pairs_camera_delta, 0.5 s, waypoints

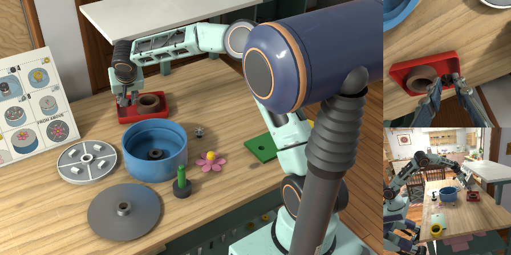R -208 -89 1427, -12 35 93, -97 17 -19, 26. Camera 932, -1 -76 -64

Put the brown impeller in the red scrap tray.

position x=+1 y=+21 z=+16 rotation rx=+0.5 ry=+0.0 rz=+0.0 grip=-25
